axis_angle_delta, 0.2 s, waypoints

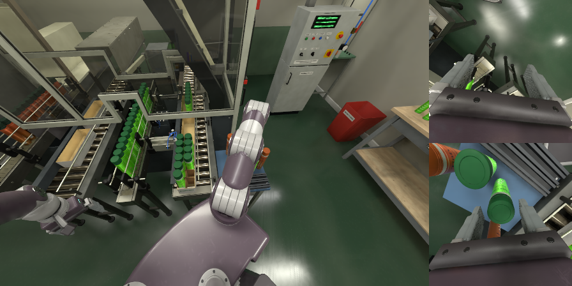R 232 -598 237, -4 1 -100, -10 99 1, 66. L 412 213 441, 0 0 -100, 0 100 0, 94. Base. Head -45 52. Camera -5 -55 1042, 44 -43 -79, -71 -71 0

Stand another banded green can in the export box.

right position: 0.0 -0.1 -1.6; rotation: -0.90 -0.43 0.04 0.3
left position: 0.0 0.0 0.0; rotation: -0.62 -0.78 0.04 0.1
base: 0.0 0.0 0.0
